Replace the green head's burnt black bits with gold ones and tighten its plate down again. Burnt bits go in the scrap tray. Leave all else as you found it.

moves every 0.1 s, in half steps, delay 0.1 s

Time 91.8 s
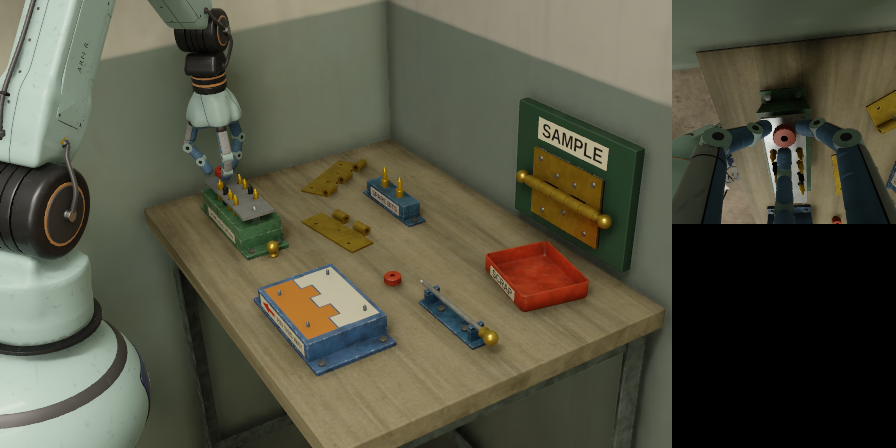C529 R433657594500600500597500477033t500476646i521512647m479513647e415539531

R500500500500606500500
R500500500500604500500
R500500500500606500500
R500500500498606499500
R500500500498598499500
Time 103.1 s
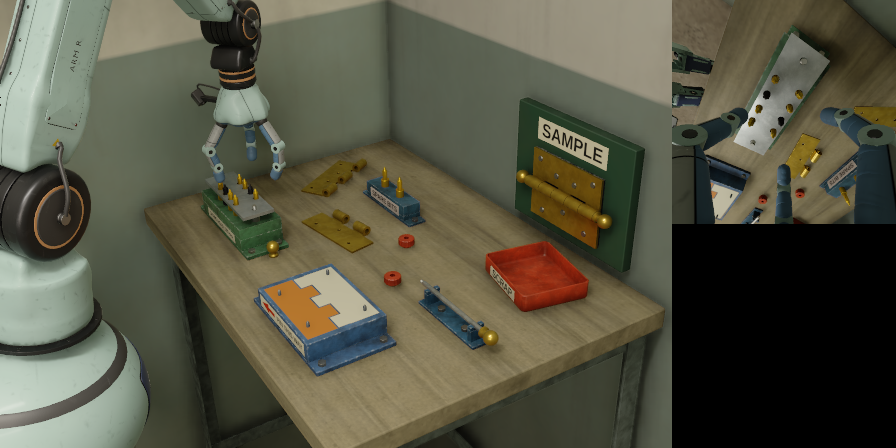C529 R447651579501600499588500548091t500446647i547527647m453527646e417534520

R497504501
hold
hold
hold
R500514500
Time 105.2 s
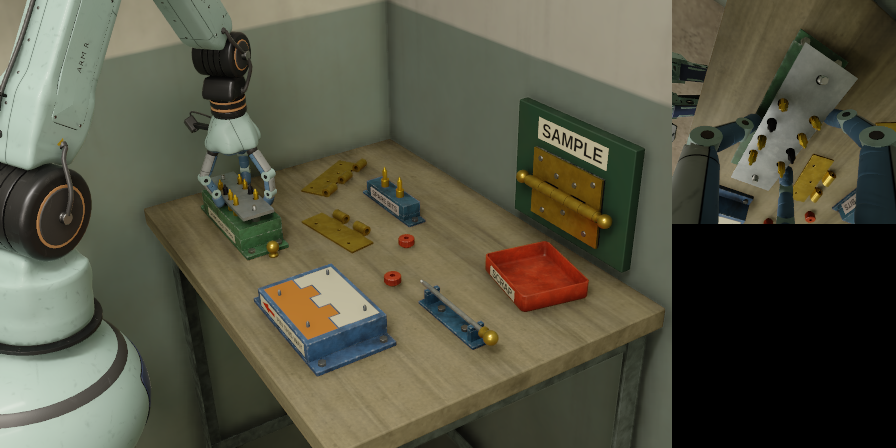C529 R443663578500600500589499546084t500463649i547531646m453531647e419537525

Rt500525495i500494500
Ri499492500m500491500
Rt500521494i499490500
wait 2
R502496501
R502490501
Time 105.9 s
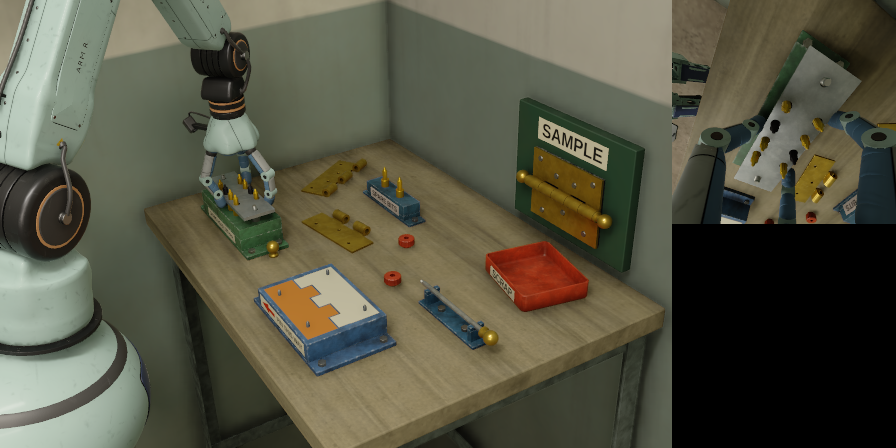C529 R442663578500600500589500546083t500468650i547534646m453535646e419537525

hold
R500494500
hold
hold
R500486500
R500472500
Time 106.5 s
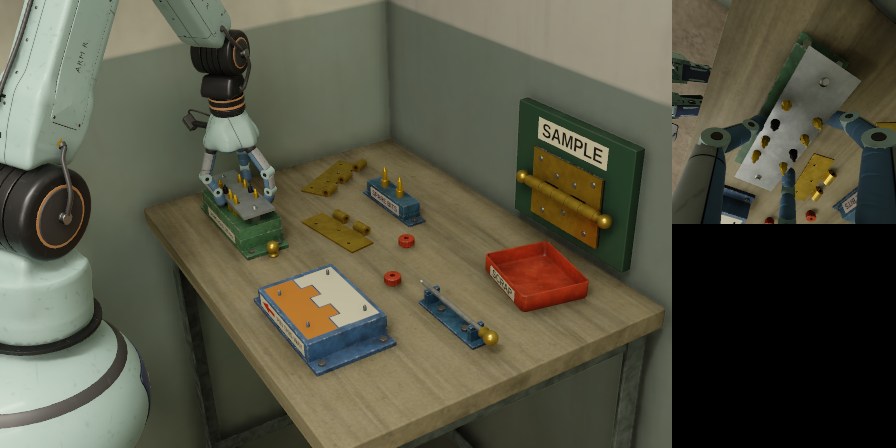C529 R442662578500600500589500546083t500468650i547534646m453535646e418536524

R500464500
R503460499
R515454492499504502500
R534448481500510500500
R558464468500518500500
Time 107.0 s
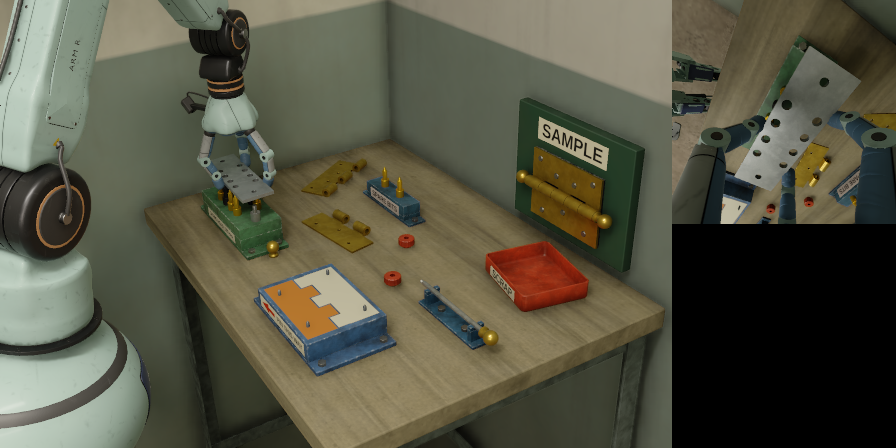C529 R443653577500600500589500545083t500468650i547534646m453535646e416533519

R574486456500526500500
R583498451500528500500
R583498451498528499500
R581498450498526499500
R583498451498526499500
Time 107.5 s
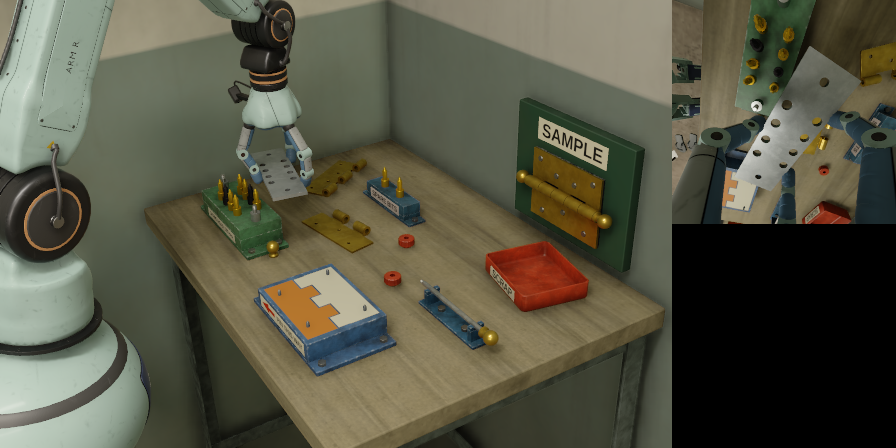C529 R463648566499600500597501524083t500468650i547534646m453535646e421532513

R586498450500528500500
R583500451501528498500
R583498451499528497500
R581498452498526499500
R582498453498526499500
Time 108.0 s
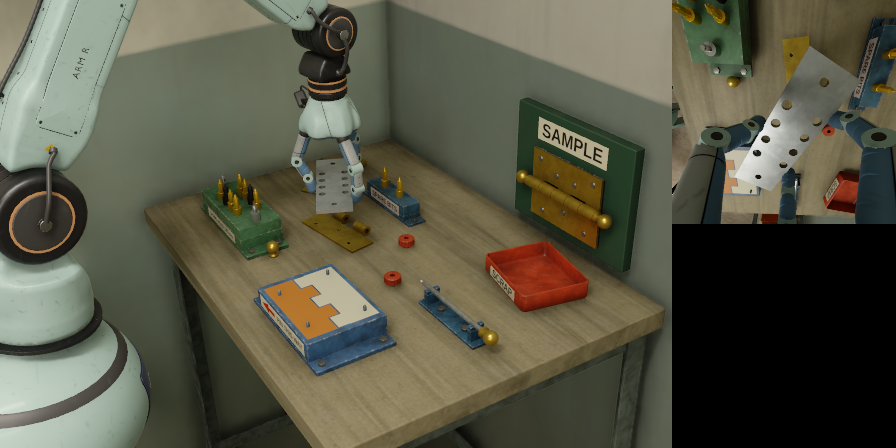C529 R486648552499600500600501498083t500468650i547534646m453535646e430535511

R582500453499526497500
R574512456499524497500
R559528464500520500500
R534546481500512500500
R512558493
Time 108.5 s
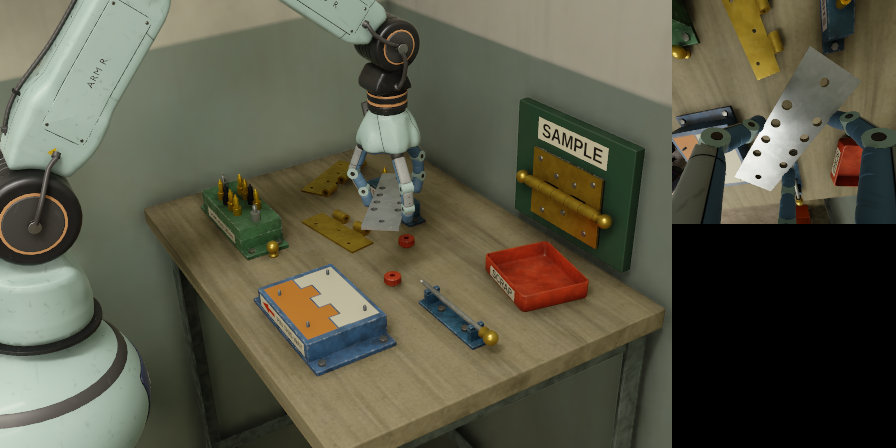C529 R507651540499600500597501475083t500468650i547534646m453535646e442542509

R501562498
R497560501
R497554501
R498542499
R498522499
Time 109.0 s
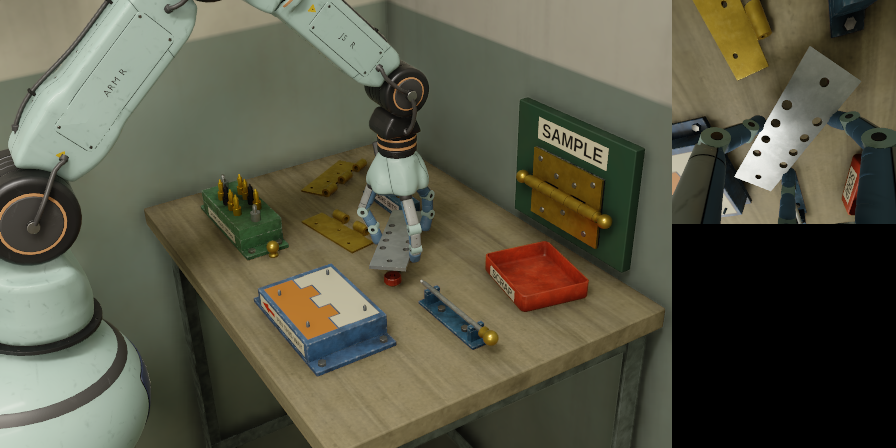C529 R509668540499600500596501473083t500468650i547535646m453535646e450549512

hold
R500496500
hold
hold
R500500500
R499504502
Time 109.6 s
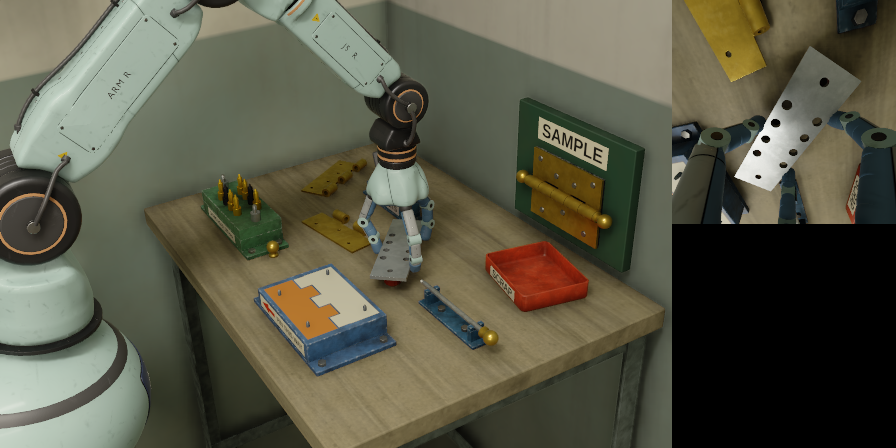C529 R509671539499600500596501473083t500468650i547535646m453535646e451551513

R499508502
R498508499
R498508499
R500508500
R500506500
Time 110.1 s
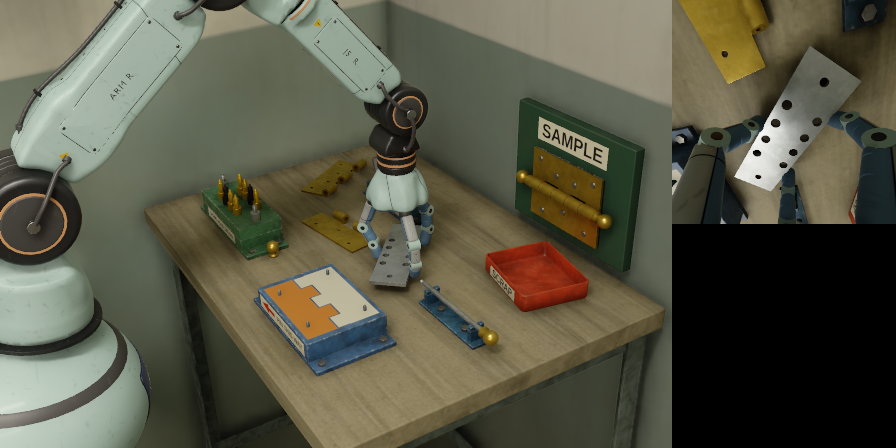C529 R509674540499600500596501473083t500468650i547535646m453535646e452552513

R500496500
R500496500
hold
hold
hold
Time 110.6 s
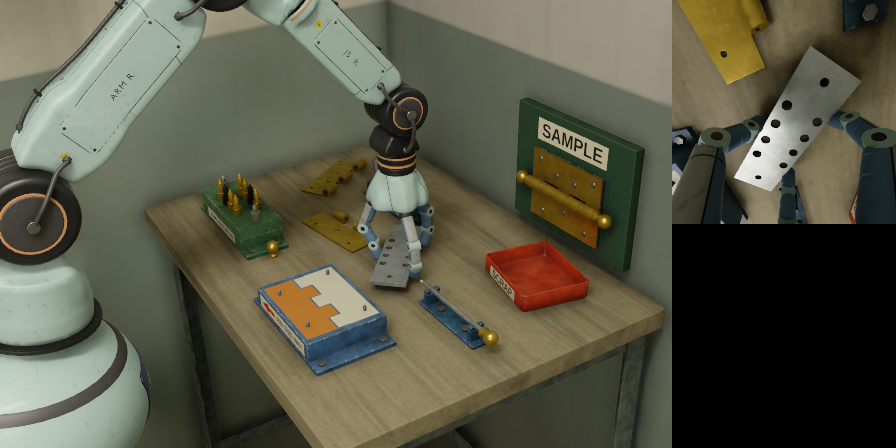C529 R509674540499600500596501473084t500468650i547535646m453535646e452552513

hold
Rt500516495i498494500m502494500
R500500500t500506498i500497500m500497500
Rt500499500i501500500m499500500
Rt500496500i503500500m497501500
Rt500495500i505502500m495502500
R500498500t500479497i514504500m486504500
R500482500t500477496i512501500m488501500
R500466500t500485497i505497500m495497500
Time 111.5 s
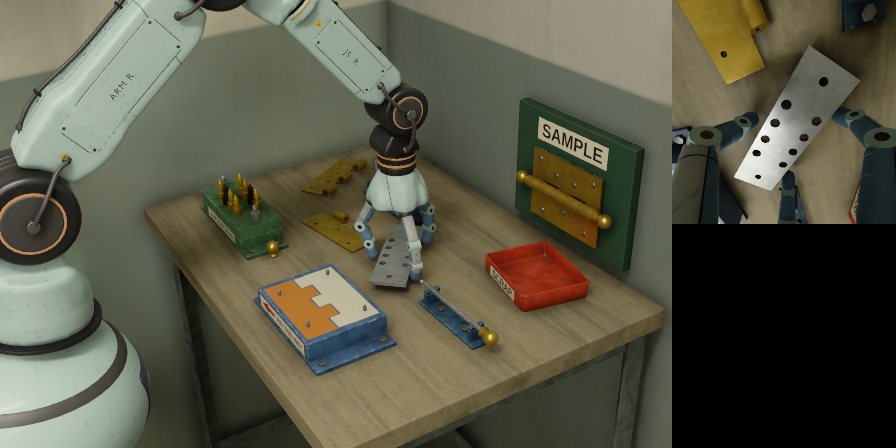C529 R509674540499600500596501473106t500453649i556538646m443539646e452552513

R498460499t500497499i498494500m503494500
R500464500i494494500m506494500
R500480500t500502500i492494500m507494500
R500494500i492495500m508495500
Ri493496500m508495500
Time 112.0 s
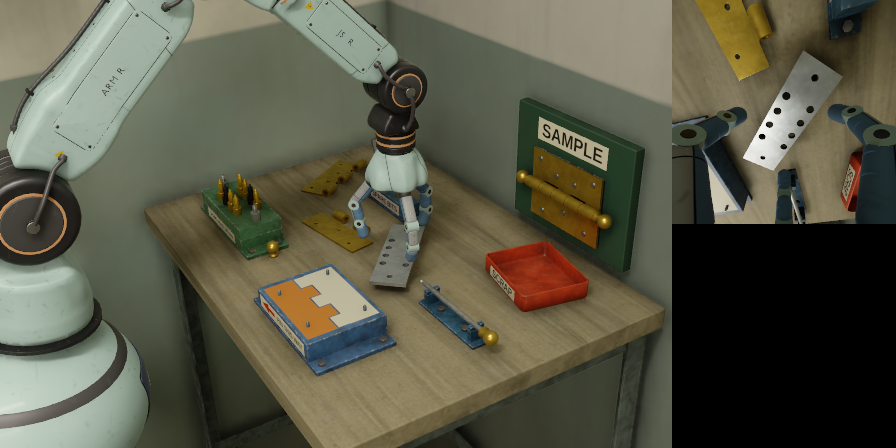C529 R509666540500600500596500473102t500445647i553531646m447531646e448548512

hold
hold
hold
R500482500t500501500i495497500m504497500
R500460500t500509500i489493500m511494500
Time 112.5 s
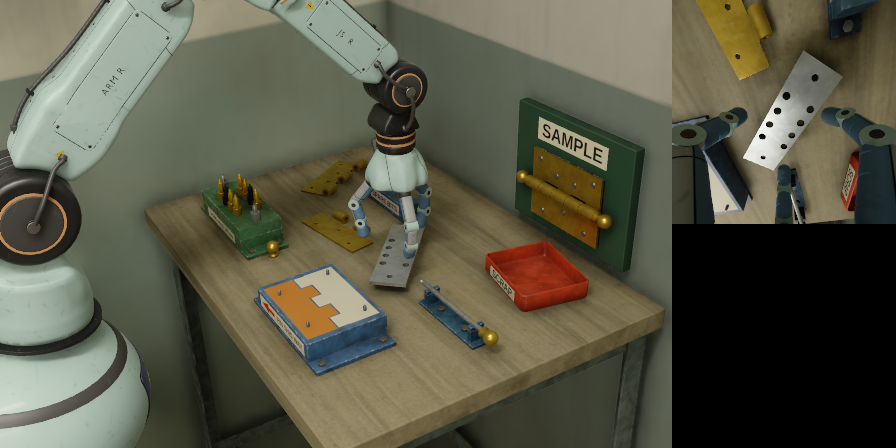C529 R508665540499600500596501473092t500446646i547527646m453527646e448548512

R494438504500498500500i489494500m511494500
R481428511500494500500t500511500i490494500m511494500
R452448526500486500500t500512500i490494500m510494500
R427474541500478500500t500512500i490494500m510494500
R414490550500474500500t500512500i490494500m510494500
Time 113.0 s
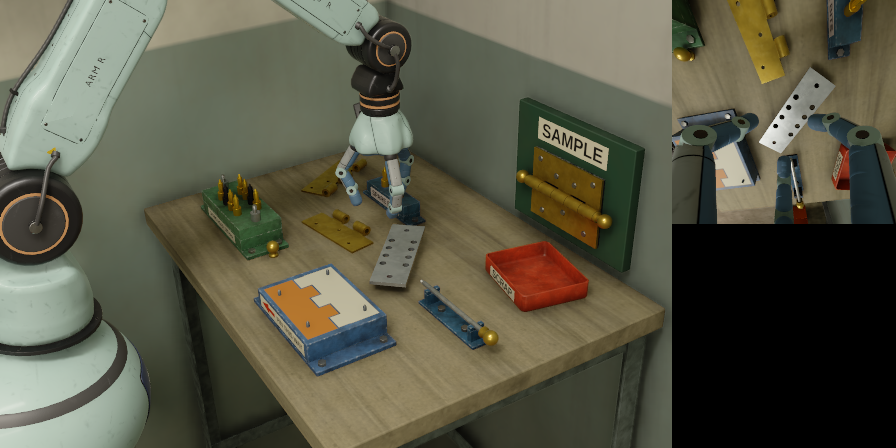C529 R501651543500600500598500481059t500461647i532518646m469518646e440541509

R410498550500474500500t500512500i490494500m510494500
R410500550499474502500t500512500i490494500m510494500
R410498550499474502500t500512500i490494500m510494500
R410498550502474501500t500504500i497499500m502499500
R412500549502474501500t500509496i489494495m511494495
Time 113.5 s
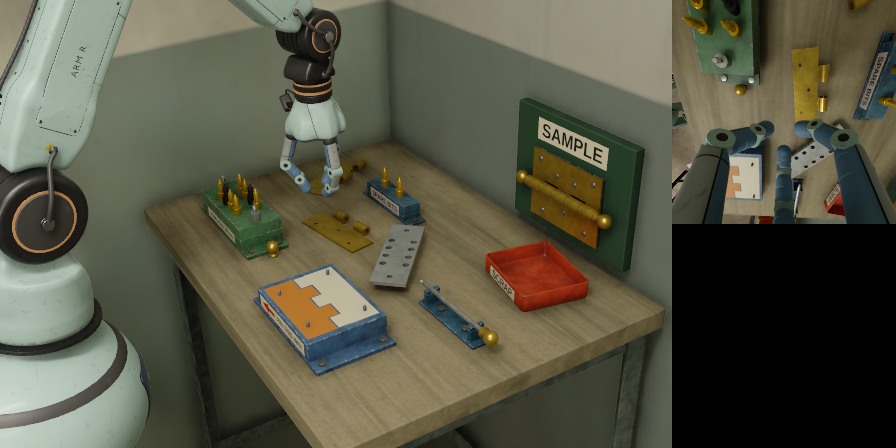C529 R476650557500600500600500506024t500480647i518510647m483510647e427534512

R412500549499472502500t500505500i496498500m504498500
R412500549499474502500t500503501
R412500549502474501500m498501502
R412500549502474501500t500511495i486492492m514492492
R416500546501476503500t500501500i500499500m501500500
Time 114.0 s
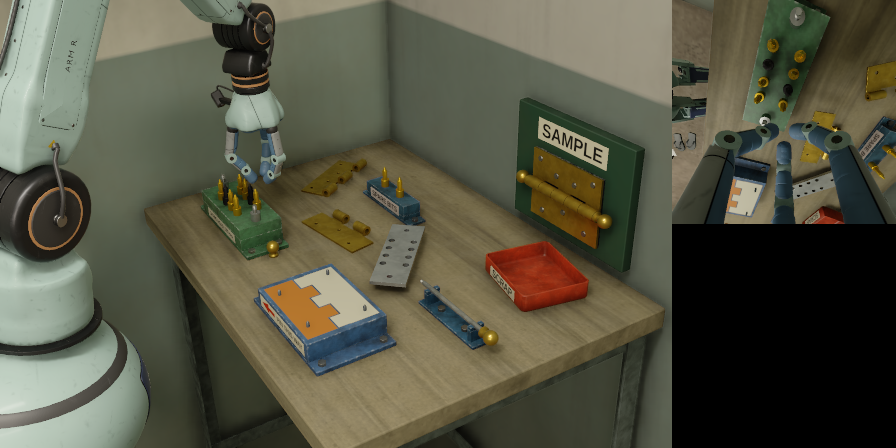C529 R452650571501600500595499531014t500485647i513508646m487507646e418531514

R422502542501478503500t500498501m498501502
R446510530499484502500
R471516515500490500500
R488512507i501501501
hold
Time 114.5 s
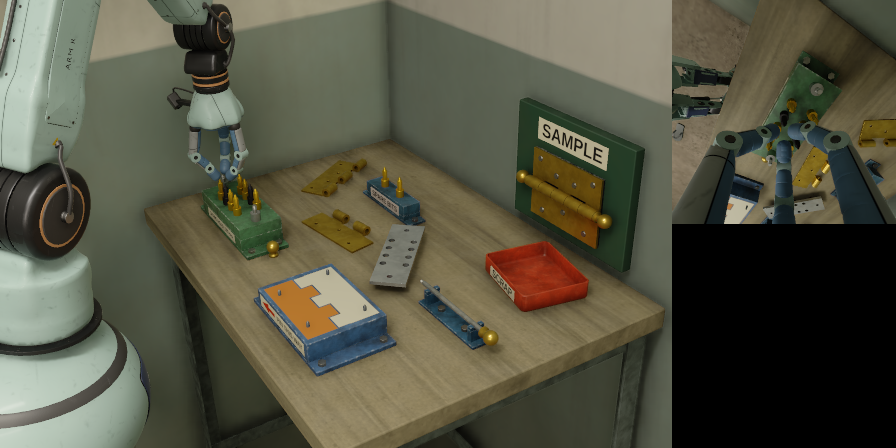C529 R436652579501600500589499546012t500486647i513507646m488507647e414532518

hold
hold
hold
R503512499
R503522499
R500526500
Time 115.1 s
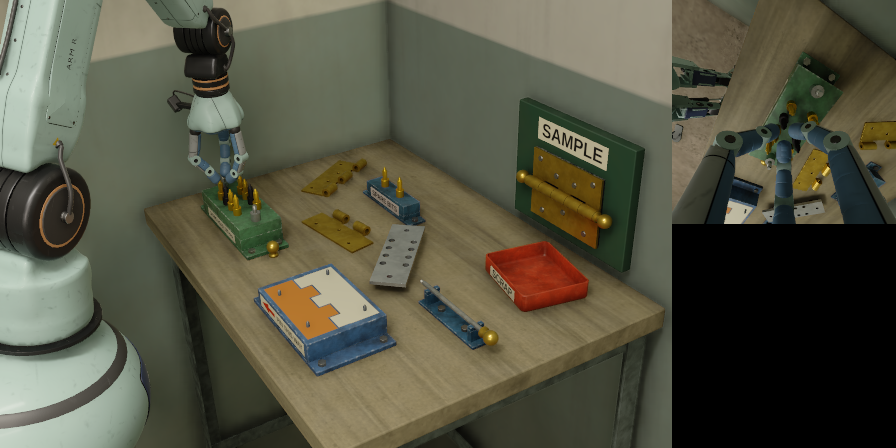C529 R437654579500600500589500545013t500485647i513507647m488507647e414532519

R500526500
R500524500
R500522500
R500512500
R500504500
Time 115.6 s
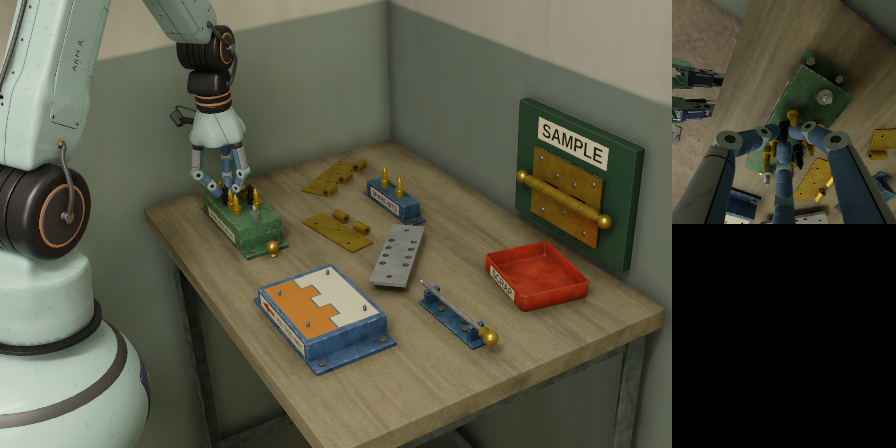C529 R437661579500600500589500545013t500485647i513507647m488507647e416535523

hold
hold
Rt500505500i495498500m505497500
hold
Rt500505500i495497500m505497500
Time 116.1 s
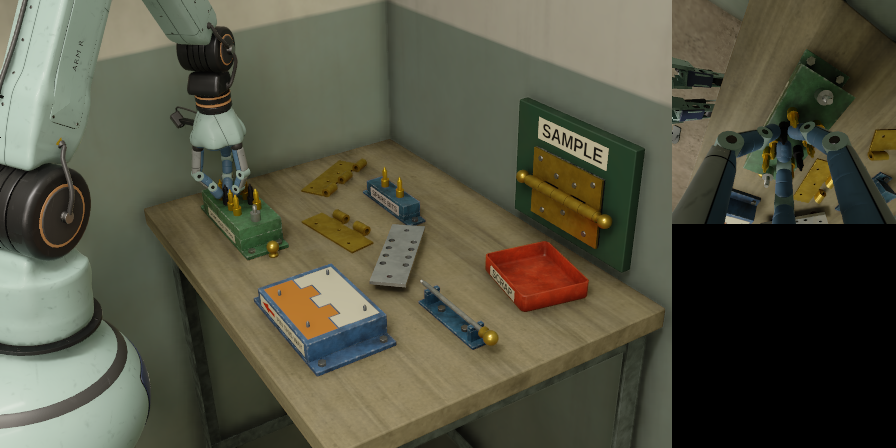C529 R437661579500600500589500545009t500488647i511507647m490506647e416535524

Rt500501500i499499499m502499499
Rt500504498i495497497m506497497
Rt500506497i492495495m508495495
Rt500506497
hold
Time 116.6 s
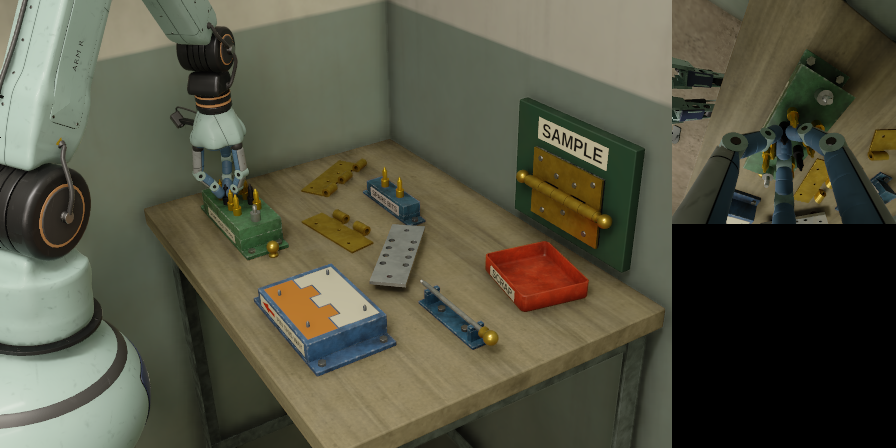C529 R437661579500600500589500545005t500490647i510505647m492505647e416535524

Ri493496496
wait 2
R500488500
R500474500
R500464500
R500456500
R500438500
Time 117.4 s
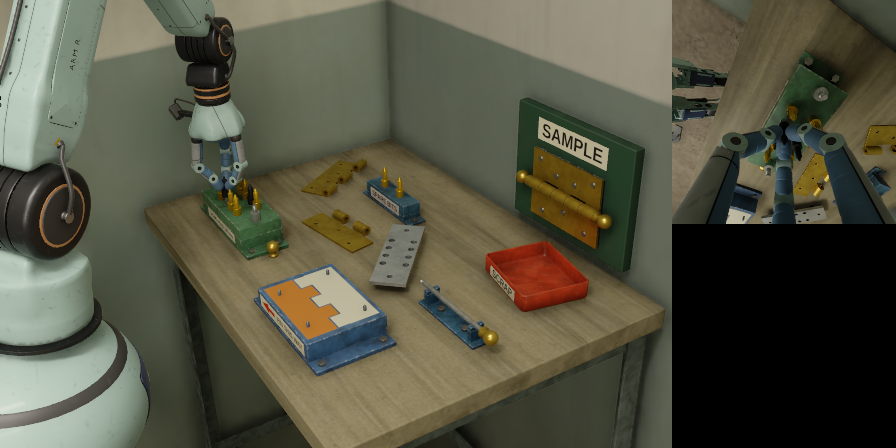C529 R437656579501600500589499545004t500490647i510505647m492505647e415533521

R506426496
R536442480501502498500
R569470462503504493500
R585492452503504490500
R592500447503506488500
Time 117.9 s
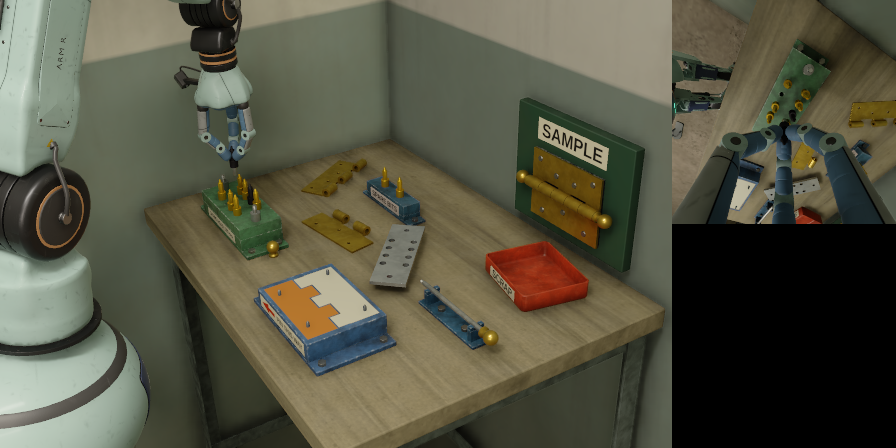C529 R444641575503600502590497544004t500490647i510505647m492505647e412528510

R594504447503506488500
R592504447503506488500
R593506445503506488500
R595506446502506486500
R595506446502506486500
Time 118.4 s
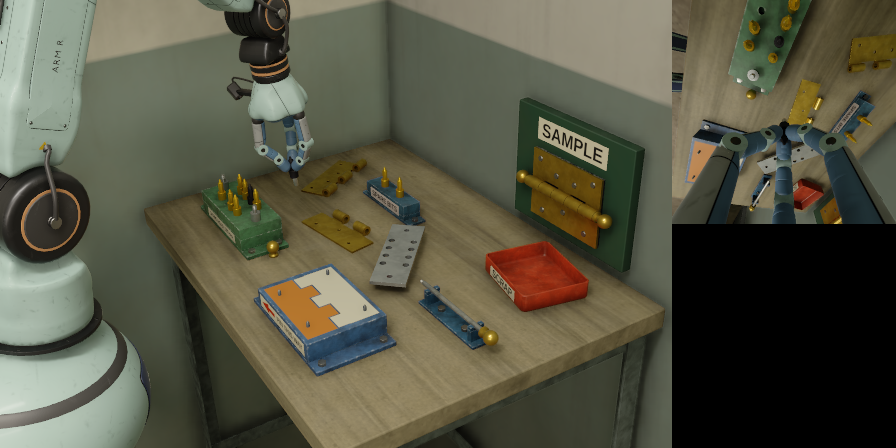C529 R470642560512599505591487539004t500490647i510505647m492505647e416528505

R594504447503506488500
R594504447503506488500
R594504447504506487500
R592506447504506487500
R593506445502506487500
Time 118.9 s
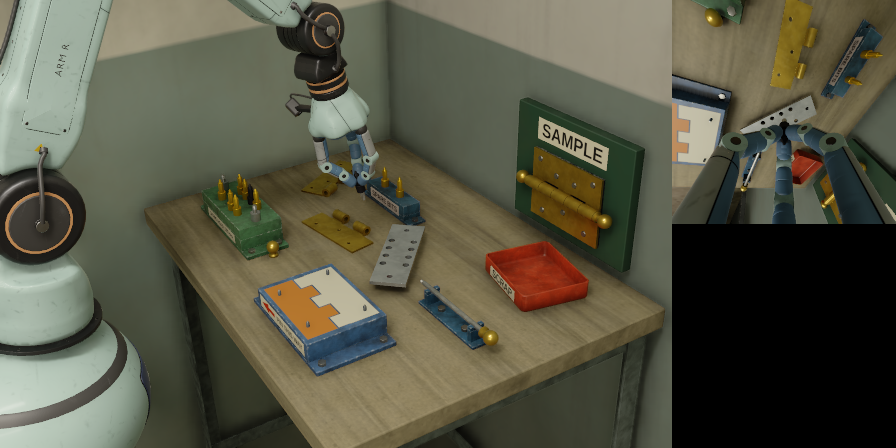C529 R496643546523597508591475533004t500490647i510505647m492505647e424530504

R592506447502506487500
R594504447504506487500
R594504447504506487500
R594506447503506488500
R592506447503506488500
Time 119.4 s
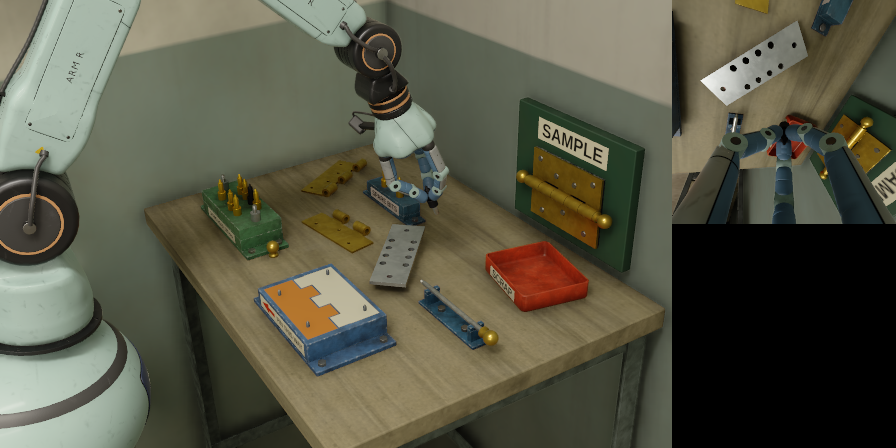C529 R522644531534593509590465527004t500490647i510505647m492505647e435535502

R592506447503506488500
R591508448503506488500
R590512452503506488500
R583528465503504490500
R572546479502502492500
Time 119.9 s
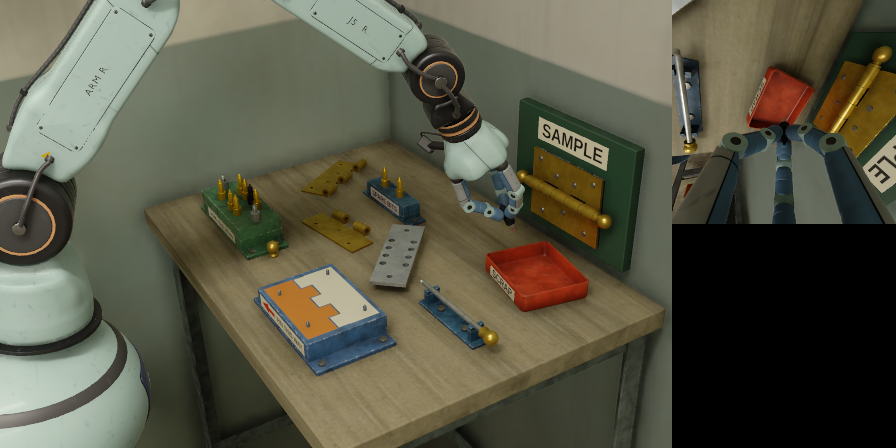C529 R548646517543589511587455521004t500490647i510505647m492505647e449544498

R550548493
R529538500
R512520503
hold
R500500500501502498500
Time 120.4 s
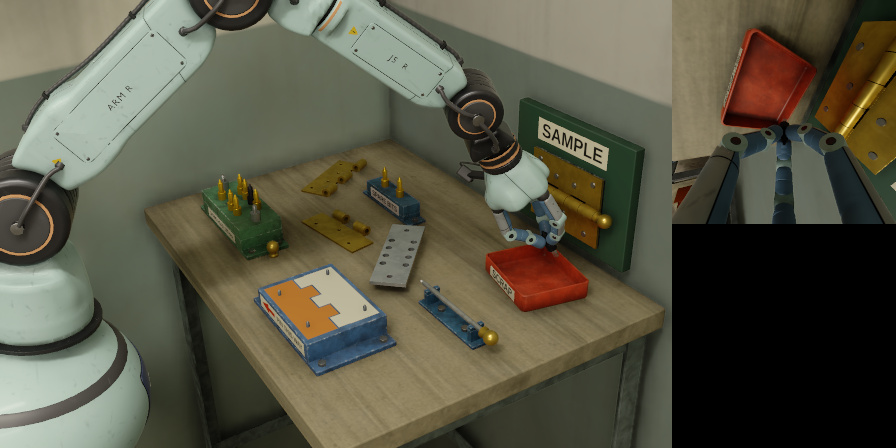C529 R561656514546588511586452520004t500490647i510505647m492505647e459554498

hold
hold
R500516500
R499534502
R499546502
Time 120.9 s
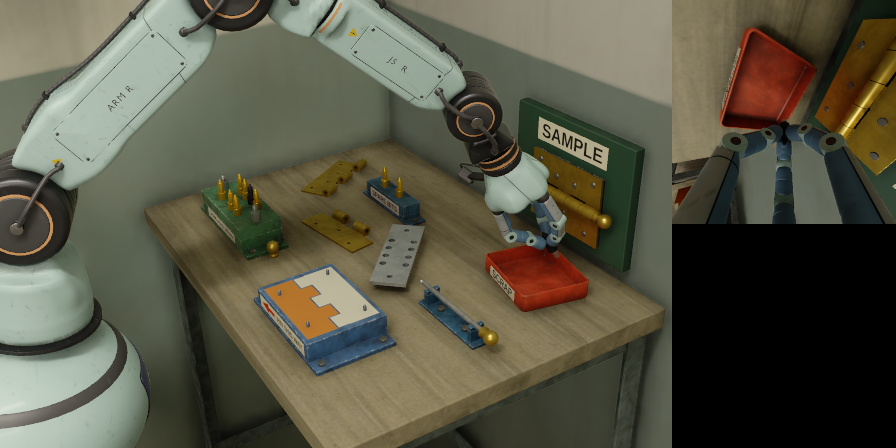C529 R561657514547588511585452519004t500490647i510505647m492505647e460555498

R498548499
R498538499
R498526499
R500514500
R500504500
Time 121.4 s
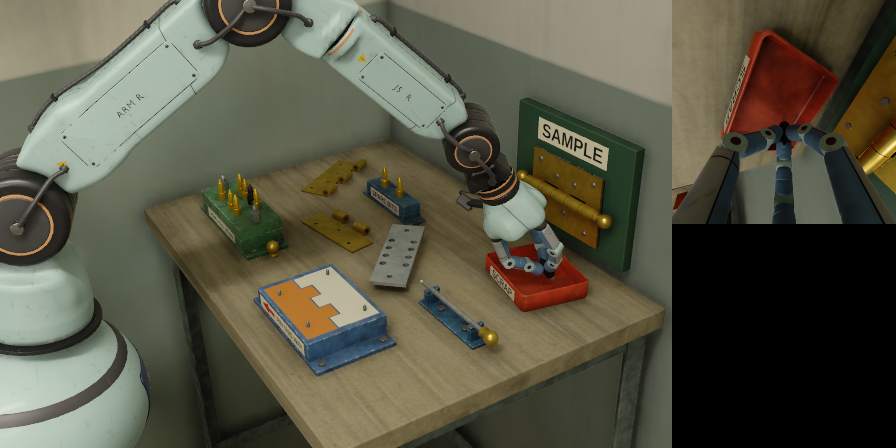C529 R560667515547588511586452519004t500490647i510505647m492505647e463560499

hold
hold
Rt500503498i497498498m503498498
Rt500501500i499500500m501500500
Rt500498500i502501500m498501500
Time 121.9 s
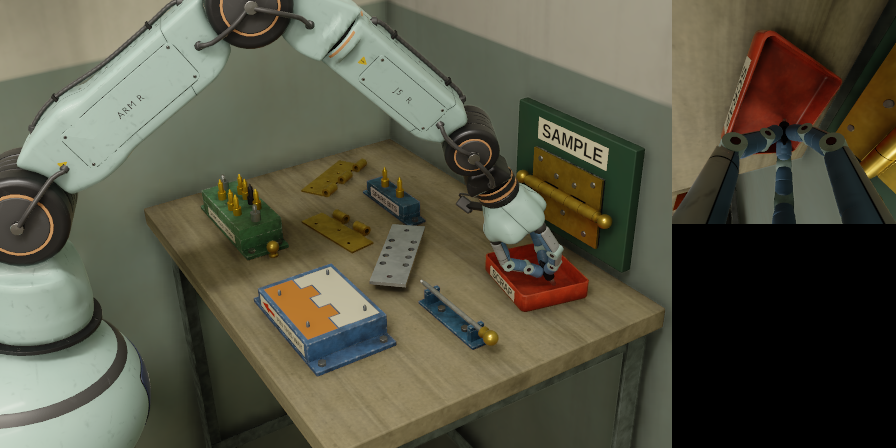C529 R560668515547588511586452519005t500489647i510506647m492505647e464560499

Rt500496500i504502500m496502500
Rt500493499i506503499m493504499
Rt500494500i504502500
Rt500497500m496502500
Rm499501500
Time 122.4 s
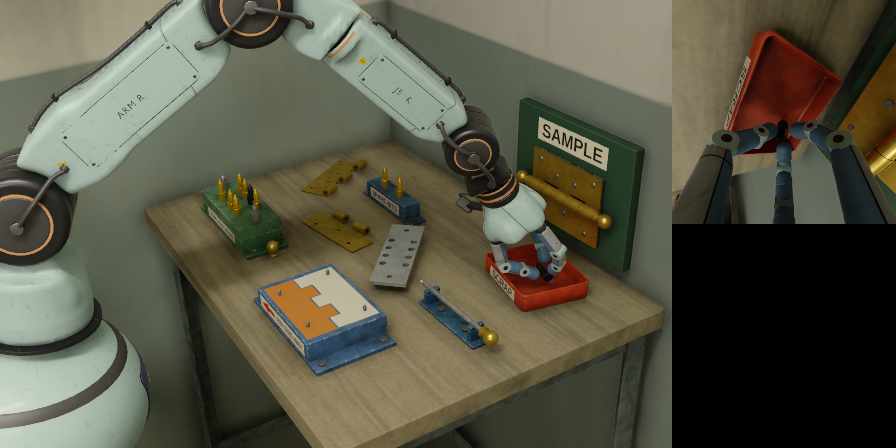C529 R560668515547588511586452519019t500482647i515508646m485509646e464560499

R500490500
R500470500
R498448504
R492430512499498502500
R480434533497496507500
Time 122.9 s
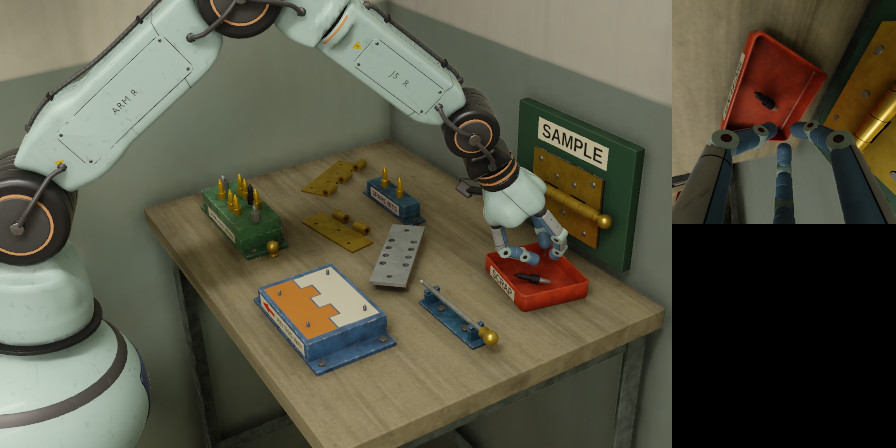C529 R560660515547588511585452519020t500482647i515509647m485509646e461557498

R463452558496494513500
R451476579495492515500
R445490587494490517500
R442498588493490519500
R444500589493490519500
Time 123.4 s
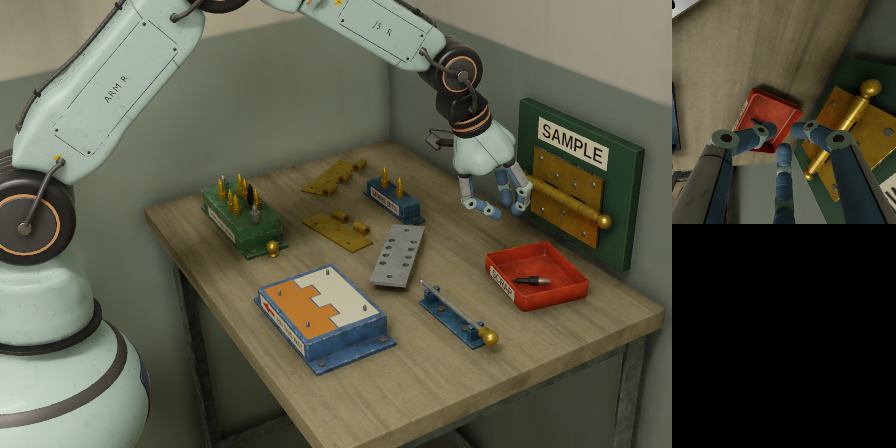C529 R548651533535593509589464527020t500482647i515508647m485509646e454551505

R442500590493490519500
R442500588494490517500
R443500586496490518500
R444500589495490520500
R445500587494490517500
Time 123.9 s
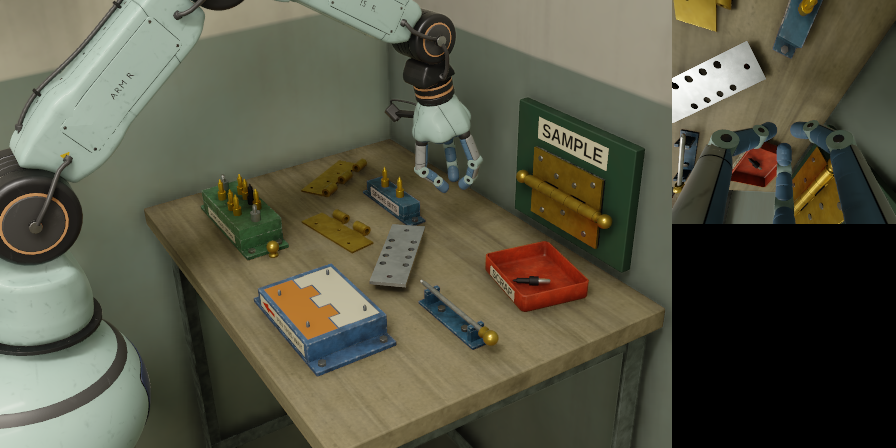C529 R531651557518598505591481537020t500482647i515508647m485509646e451552516

R444500589494490517500
R443502586496492518500
R448506581496492518500
R462514561496492513500
R476528535
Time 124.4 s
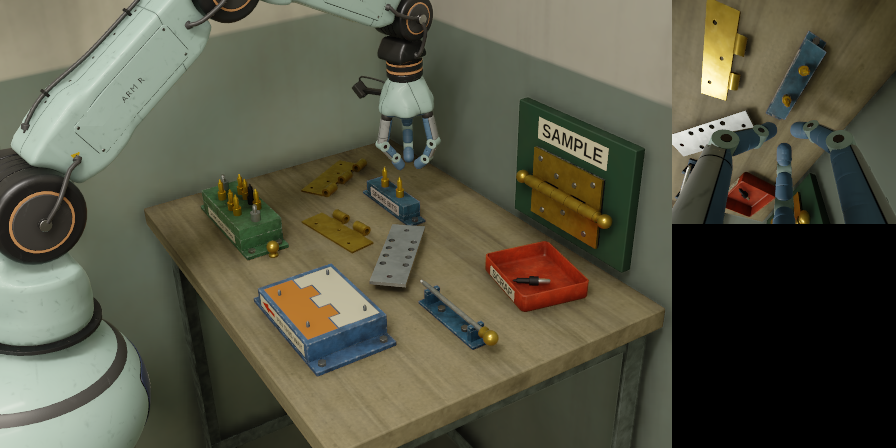C529 R516652580502600500589498545020t500482647i515508647m485509646e450560528

R491528514501500503500
hold
R501502498
hold
R500500500
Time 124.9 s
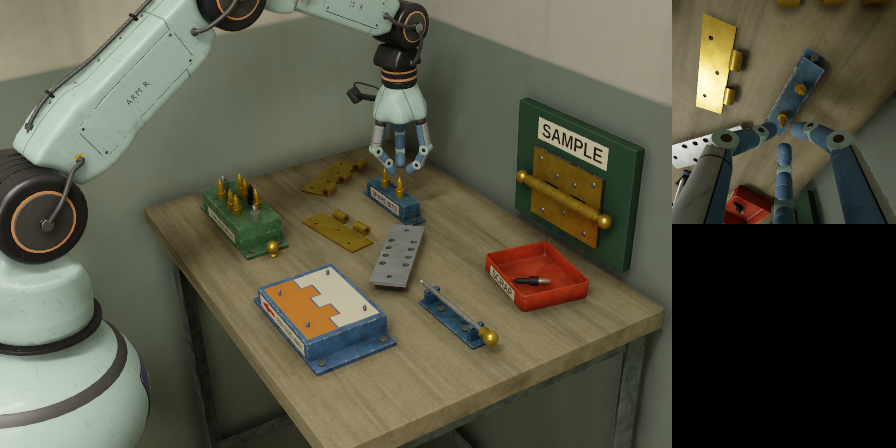C529 R514656583500600500589500546020t500482647i515508647m485509646e451564531

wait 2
R498512499
R497522496
R497528496
R498528499
R500526500
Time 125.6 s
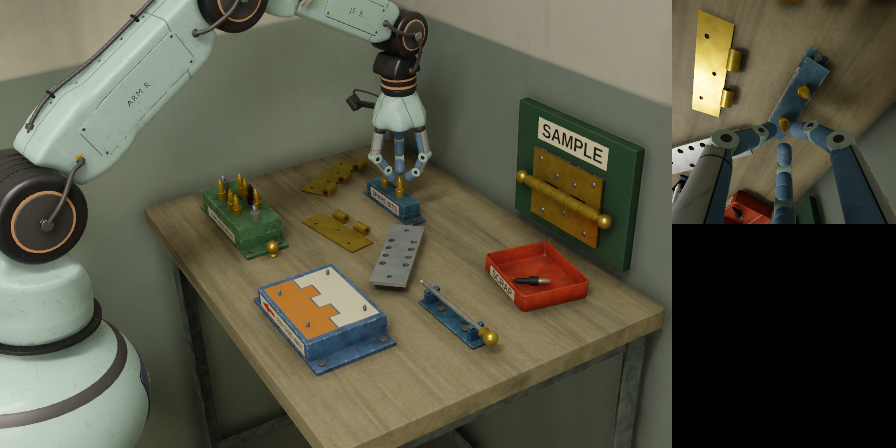C529 R513660582500600500589500546020t500482647i515508647m485509646e451565532

R500524500
R500514500
hold
hold
Rt500505500i495498500m504497500
hold
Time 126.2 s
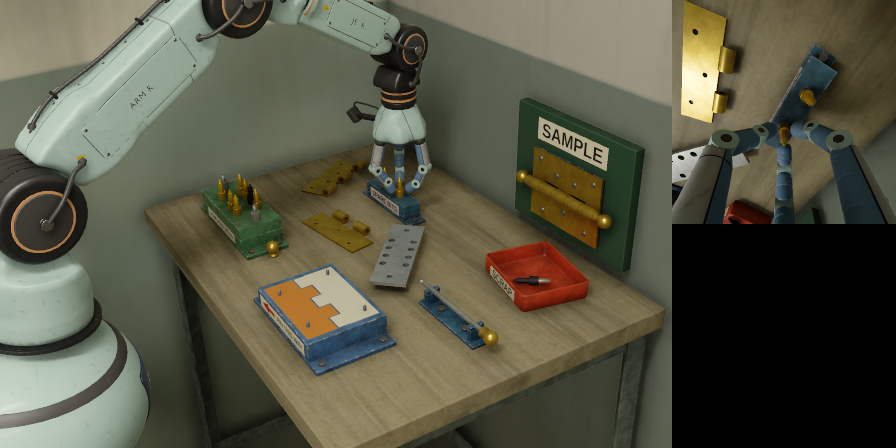C529 R513665583500600500589500546020t500482647i515508647m485509646e452567533

Rt500505500i495497500
Rt500505500i495497500m504498500
Rt500505500i495497500m504498500
Rt500500499i499499499m504498500
Rt500499499m504497500
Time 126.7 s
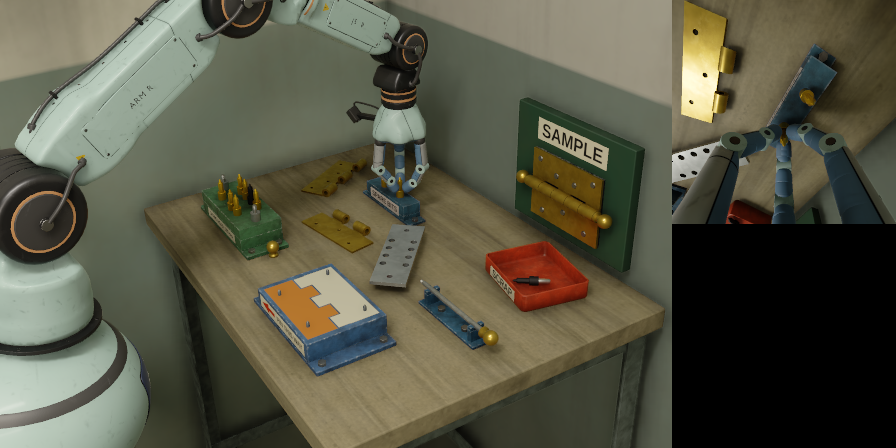C529 R513665583500600500589500546007t500489647i510506648m490506647e452566533

Rt500504498i495496497m503498498
Rt500508498i491495497m504498497
Rt500507498i493496497m503499497
Rm503498498
Rt500505498
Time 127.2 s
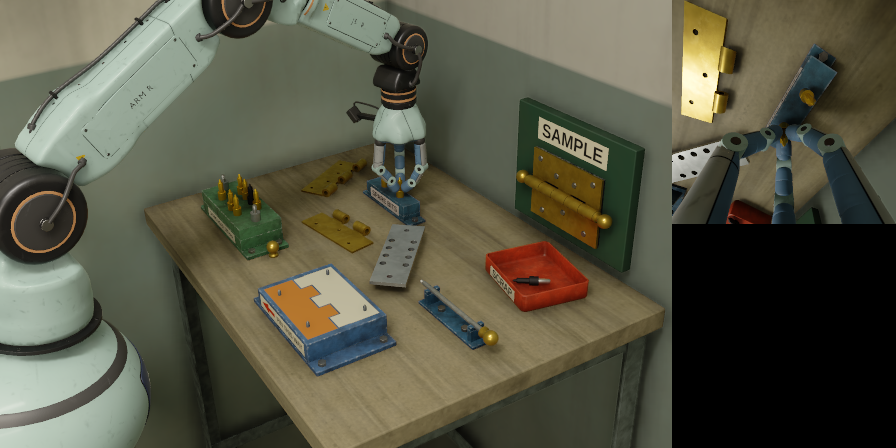C529 R513665583500600500589500546005t500490647i509506648m491505646e452566533

Rm504497498
hold
hold
R500488500
R500474500
R500464500
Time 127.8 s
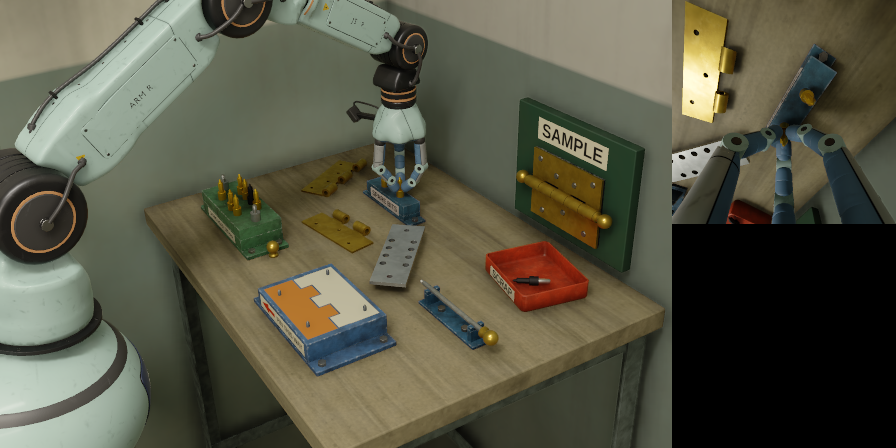C529 R513664583500600500589500546005t500490647i509506647m491505647e452566532

R500458500
R500438500
R496424500
R467430500
R435448498
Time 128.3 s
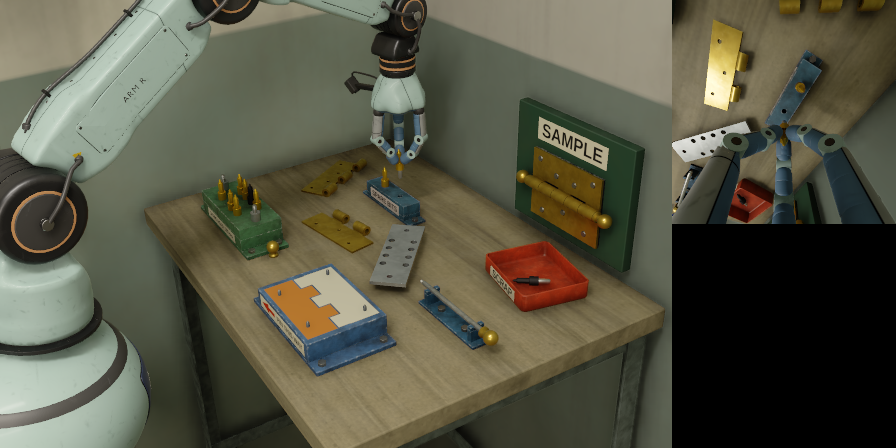C529 R513649582500600500589500546005t500490647i509506647m491505647e449560530

R410470497
R398490495i495494497
R393498496499500502500i494494496m506497497
R392500495t500506497i493493496
R394500494
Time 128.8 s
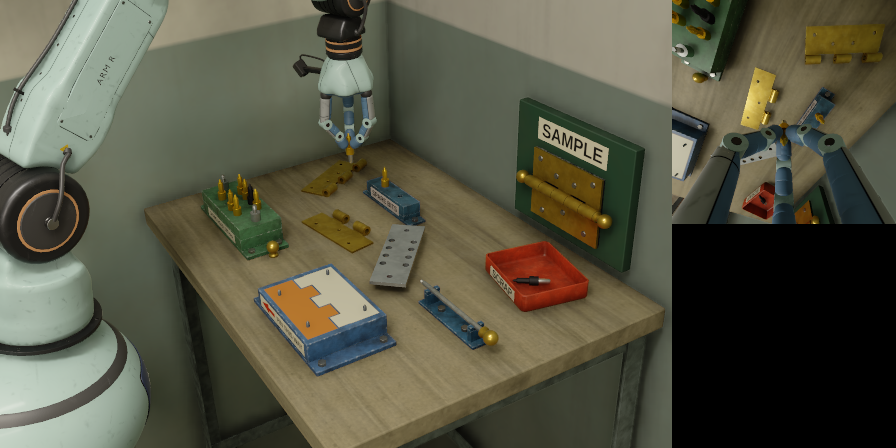C529 R489642581500600501589499546005t500490647i509506647m491505647e434544524

R395498496
R395498496
R395500496
R396500495499500502500
R396500495
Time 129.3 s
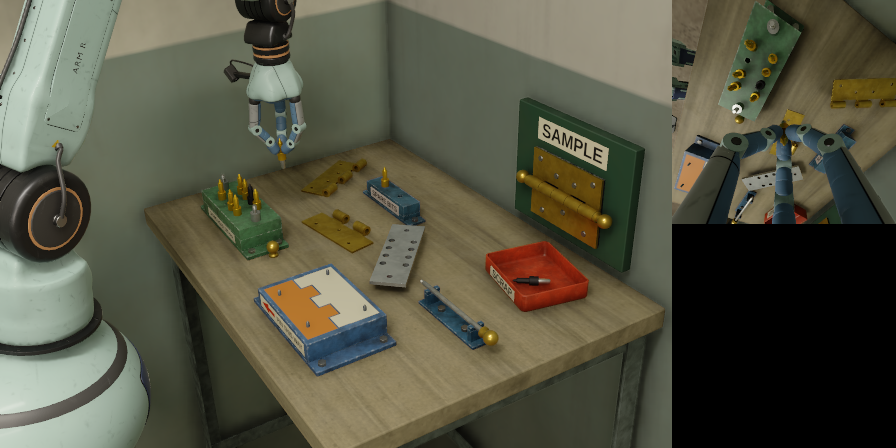C529 R460642580500600501589499546004t500490647i509506648m492505646e420534518

R404506496
R418518496499500502500
R453534497
R485548499i494494496m505497497
R500550500t500505498m504498498
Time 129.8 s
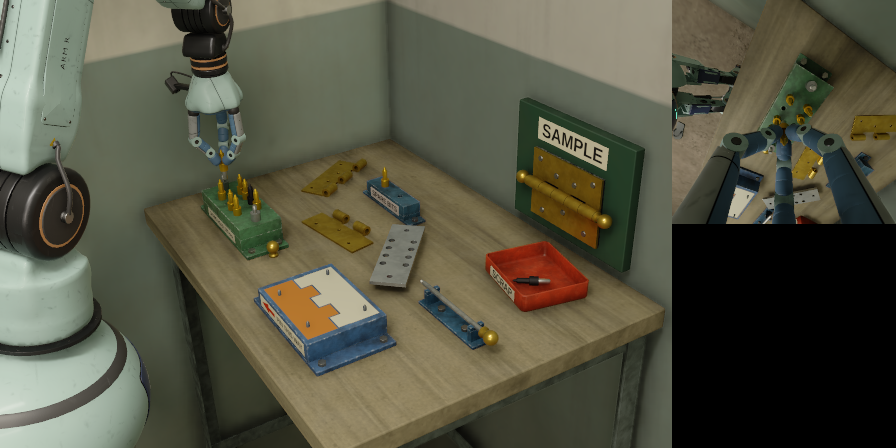C529 R437646579500600500589500546004t500490647i509505648m492505646e412530515

R502540501i495495497
R500522500
hold
hold
hold
